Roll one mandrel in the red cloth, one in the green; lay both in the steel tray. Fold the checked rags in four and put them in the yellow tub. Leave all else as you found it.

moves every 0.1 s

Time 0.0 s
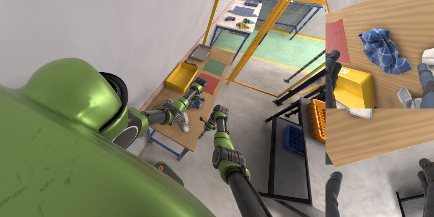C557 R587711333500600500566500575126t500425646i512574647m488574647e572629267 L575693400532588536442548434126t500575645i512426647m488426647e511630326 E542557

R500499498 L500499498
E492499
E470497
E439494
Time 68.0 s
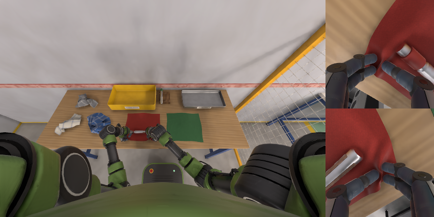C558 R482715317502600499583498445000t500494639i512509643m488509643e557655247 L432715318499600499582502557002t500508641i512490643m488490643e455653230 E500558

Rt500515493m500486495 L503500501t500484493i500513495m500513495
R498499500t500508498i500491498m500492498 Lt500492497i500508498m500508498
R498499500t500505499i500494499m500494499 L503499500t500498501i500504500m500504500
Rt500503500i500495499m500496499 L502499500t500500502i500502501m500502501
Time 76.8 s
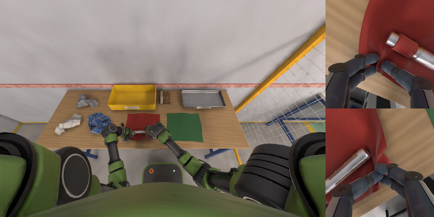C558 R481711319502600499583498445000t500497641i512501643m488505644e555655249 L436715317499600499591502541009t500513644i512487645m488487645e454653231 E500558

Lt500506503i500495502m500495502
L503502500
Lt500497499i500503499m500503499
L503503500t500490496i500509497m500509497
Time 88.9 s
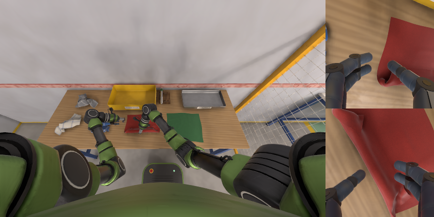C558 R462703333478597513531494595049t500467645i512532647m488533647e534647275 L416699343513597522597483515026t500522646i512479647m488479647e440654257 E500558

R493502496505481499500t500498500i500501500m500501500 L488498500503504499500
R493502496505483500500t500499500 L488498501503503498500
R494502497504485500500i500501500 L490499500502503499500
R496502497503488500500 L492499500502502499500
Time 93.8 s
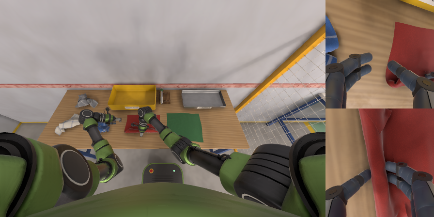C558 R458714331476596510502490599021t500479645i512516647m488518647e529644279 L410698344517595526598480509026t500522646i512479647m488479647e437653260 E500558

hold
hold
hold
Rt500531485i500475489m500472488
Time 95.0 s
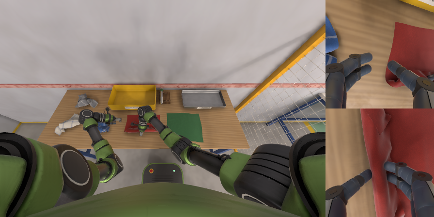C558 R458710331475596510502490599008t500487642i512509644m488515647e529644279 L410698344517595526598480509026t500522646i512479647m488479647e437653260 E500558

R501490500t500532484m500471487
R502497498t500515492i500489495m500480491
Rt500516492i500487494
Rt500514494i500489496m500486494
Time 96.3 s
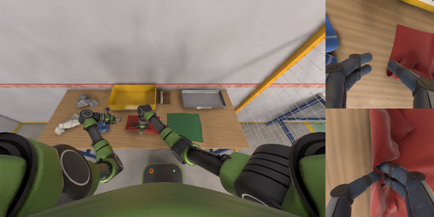C558 R458709332476596510502490599000t500495641i512505644m488506645e529644279 L410698344517595526598480509026t500522646i512479647m488479647e437653260 E500558

R501500504t500519489i500483491m500481490
R501501505
R500500505t500514493i500488494m500485493
R500500503t500511494i500491495m500488494
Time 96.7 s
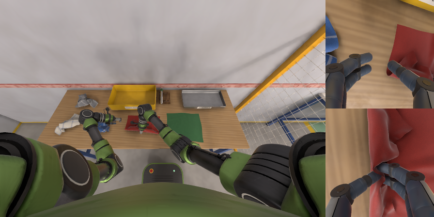C558 R458709333476596510502490599000t500495641i512504644m488506645e528643280 L410698344517595526598480509026t500522646i512479647m488479647e437653260 E500558

Rt500501499i500501499m500498498
Rt500487503i500513502m500512501
Rt500482504i500518502m500517501
Rt500480504i500517502m500517502
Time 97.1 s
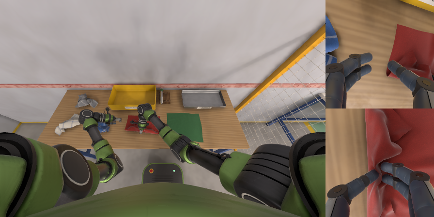C558 R458709334476596510502490599009t500487643i512514646m488514646e528643281 L410698344517595526598480509026t500522646i512479647m488479647e437653260 E500558

R502501499t500483503i500510501m500510501
Rt500489502
Rt500499500i500501500m500501500
R501498499500501500500t500504500
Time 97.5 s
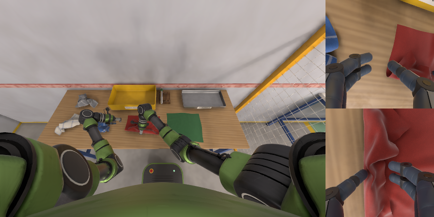C558 R458709334476596510502490599035t500471646i512523646m488523646e528643280 L410698344517595526598480509026t500522646i512479647m488479647e437653260 E500558

R502496498500503500500
R503493498500505501500
R504491499500507501500
R506488499500509501500
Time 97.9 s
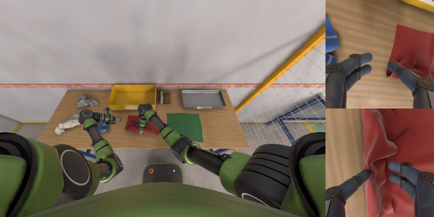C558 R459707334476596511507490599030t500475646i512523646m488523646e530644279 L410698344517595526598480509026t500522646i512479647m488479647e437653260 E500558

R506486499500511502500
R507485498501512502500
R506485498501512502500
R505487498500510501500
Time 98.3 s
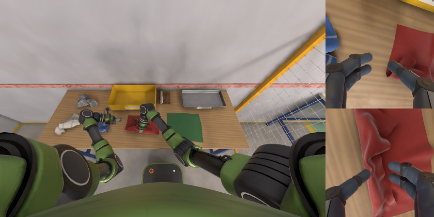C558 R461703334476596515521490597030t500476646i512523646m488523646e533646276 L410698344517595526598480509026t500522646i512479647m488479647e437653260 E500558

R504490498500508501500
R503493499500506501500
hold
hold
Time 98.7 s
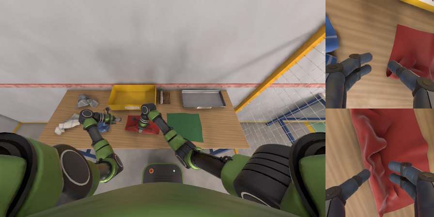C558 R462700334476596517529490595030t500476646i512523646m488523646e535648274 L410698344517595526598480509026t500522646i512479647m488479647e437653260 E500558

hold
R501499499
hold
R502499499 L502499499t500501500i500499500m500499500
R504498499500502500500
R508497499500504501500 L504498499501501501500t500503500i500497500m500497500
R513495500500507502500 L505498498i500497500
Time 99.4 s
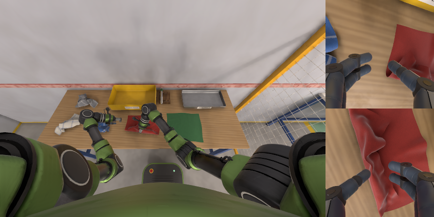C558 R463699334476596518531490595030t500476646i512523646m488523646e536648273 L411698344517595526598481509029t500523646i512478647m488478647e437653259 E500558

R517494501499509502500 L507497498502501502500
R521492501499511503500 L508497498t500504500i500496500m500496500
R523492501499513503500 L510497498502500502500t500502500i500497500m500498500
R525492501499514503500 L511498497502501502500t500505500i500494500m500495500
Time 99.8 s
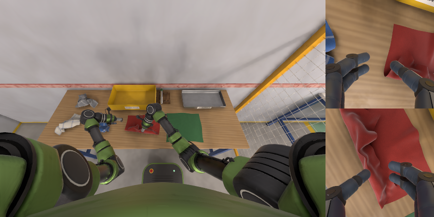C558 R469697335476595519543492590030t500476646i512523646m488523646e541650270 L413697344515595528598482508036t500527646i512474647m488474647e439654258 E500558

R524492502499515503500 L512498497502501502500t500502500i500498500m500498500
R524492502499515503500 L512498497502501502500t500506500i500494500m500494500
R524494501499514503500 L512499496502501502500t500502500i500498500m500498500
R524495502499514503500 L513499496502501502500t500507500i500493500m500493500
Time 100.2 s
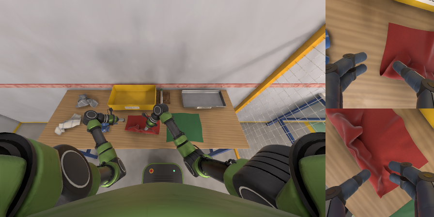C558 R477695336476594522558496581030t500476646i512523646m488523646e546652265 L417697343513595530599485506045t500532646i512469647m488470647e441654255 E500558

R523495502499514503500 L514498496502501502500t500502500i500498500m500498500
R522497502499514503500 L514498496502500502500t500507500i500493500m500493500
R521498502498514504500 L515499495502500502500t500502500i500498500m500497500
R521499502497514505500 L515499495502501502500t500507500i500493500m500492500
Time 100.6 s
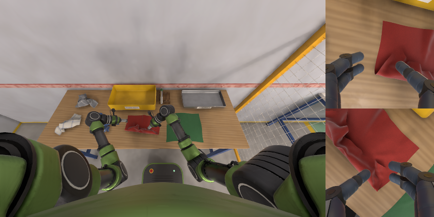C558 R484694337476594525569499572030t500476646i512523646m488523646e550654260 L420697342511594531599487505054t500536646i512465647m488465647e444655251 E500558

R521499503497513506500 L515499495502501502500t500502500i500497500m500497500
R521499503496513506500 L515499496502501502500t500507500i500492500m500493500
R521500503496513506500 L516499495502501502500t500503500i500497500m500497500
R521500503496513506500 L516500495502501502500t500508500i500493500m500493500
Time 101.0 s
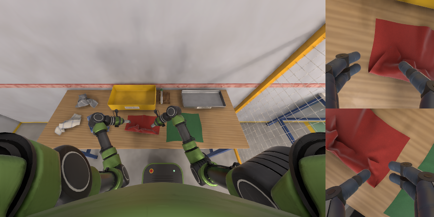C558 R491694338473593524581508558030t500476646i512523646m488523646e554654256 L426697341509594533599489504067t500542646i512458647m488459647e447655247 E500558

R520500503496513506500 L516500495501501502500t500503500i500497500m500497500
R520500502496513506500 L517501494500501502500t500507500i500493500m500493500
R520500503496512506500 L518501495500501502500t500504499i500496499m500496499
R520500503496512507500 L519502494500501502500t500507499i500493499m500493499
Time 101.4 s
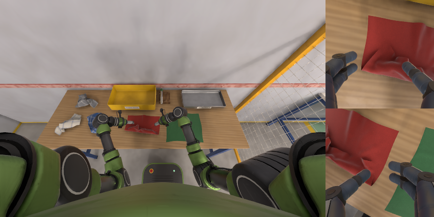C558 R498694340470592524588517544030t500476646i512523646m488523646e556655252 L432697340507594534600492503079t500549646i512453647m488453647e449655243 E500558

R519500503496513507500 L519503493501501502500t500504500i500496500
R519501503496513506500 L520503493501502502500t500506500i500493500m500493500
R518501503496513506500 L521504492500502502500t500502500i500497500m500497500
R518501503496512506500 L521504492500502502500t500506500i500494500m500494500
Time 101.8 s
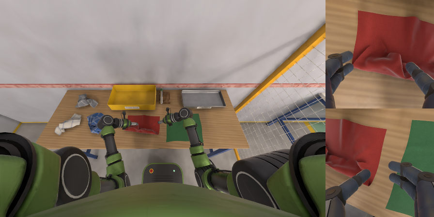C558 R505694341466591524592526529030t500476646i512523646m488523646e557655249 L438699338505594534600495501091t500554646i512447647m488446647e450655238 E500558

R518501503496512506500 L522505491500501502500t500503500i500497500m500497500
R517501504496513506500 L522506491501501502500t500507500i500493500m500493500
R517502504496513506500 L523506491500501502500t500503500i500497500m500497500
R517502503495513506500 L524507491500502502500t500507500i500494500m500494500
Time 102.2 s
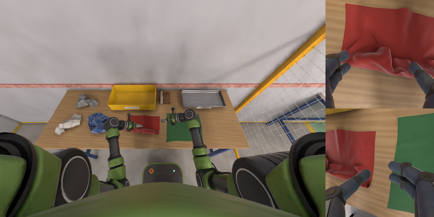C558 R510694343463590524593534514030t500476646i512523646m488523646e558655246 L446701335503594534600497499102t500560646i512441647m488441647e451654233 E500558

R517503503496512506500 L524506491500502502500t500503500i500497500m500497500
R515503503496512506500 L523507491500501502500t500506500i500494500m500494500
R513503503497511506500 L521506491501501502500t500503500i500496500m500496500
R510502502497509505500 L518505492t500504500i500496500m500496500
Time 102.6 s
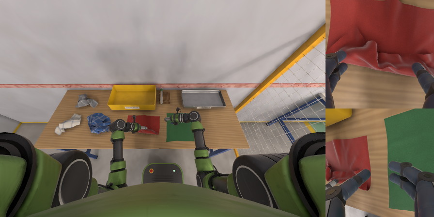C558 R515696344461588525591541500030t500476646i512523646m488523646e558655244 L453703333501594534600500498112t500565646i512436647m488436647e450653228 E500558

R508501502498507503500 L513504494500501501500
R505500501 L508502496
R503500500499502501500 L504501498
hold
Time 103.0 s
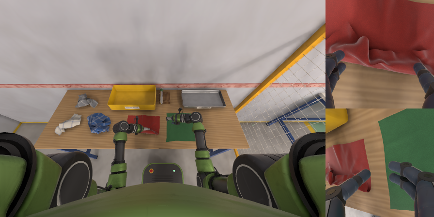C558 R518696345459588526589544492030t500476646i512523646m488523646e558655243 L457704331500594534600501497118t500568646i512433647m488433647e449653227 E500558

hold
hold
L500499500501502500500
L501500502501504500500
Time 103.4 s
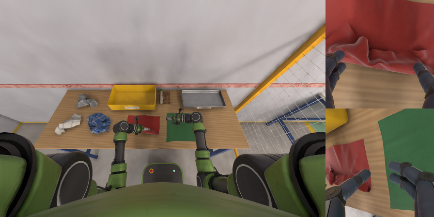C558 R518696345459588525589544492030t500476646i512523646m488523646e558655243 L458704331500594534600501496118t500568646i512433647m488433647e449653227 E500558

L501500504501507500500
L501500505500509500500
L501500506500511500500
L501500505500512499500
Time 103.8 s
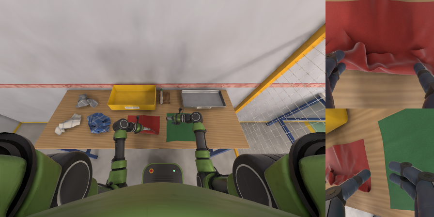C558 R518696345459588525589544492030t500476646i512523646m488523646e558655243 L458705333504594534599501485118t500568646i512433647m488433647e449654230 E500558

L500501504500513499500
L500501503501513499500
L500502502501513500500
L500503502500513500500
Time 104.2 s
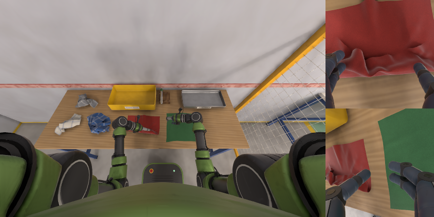C558 R518696345459588525589544492030t500476646i512523646m488523646e558655243 L458705334510593534595501470118t500568646i512433647m488433647e449654235 E500558

L500503501500513500500
L500504501500512500500
L499504500500508500500
L499506498500503500500
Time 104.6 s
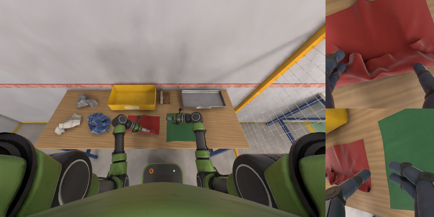C558 R518696345459588525589544492030t500476646i512523646m488523646e558655243 L458707335515593532591500458118t500568646i512433647m488433647e448655239 E500558

L499506497500499501500
L499506497500497501500
L500504497500497501500
L500502498
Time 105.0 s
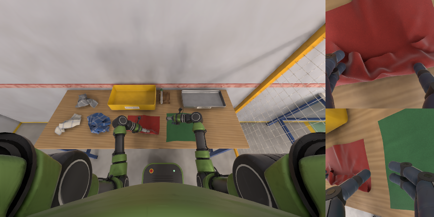C558 R518696345459588525589544492030t500476646i512523646m488523646e558655243 L458709334513594533592501460118t500568646i512433647m488433647e448655238 E500558

hold
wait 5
Lt500499500
L500500499500499501500
L500499498500497501500
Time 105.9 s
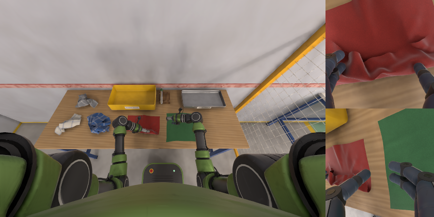C558 R518696345459588525589544492030t500476646i512523646m488523646e558655243 L458709334513594533592501461118t500568645i512433647m488433647e449655238 E500558

L500499497501495502500
L499499496501494502500
L499499496501494502500
L499499496500494502500
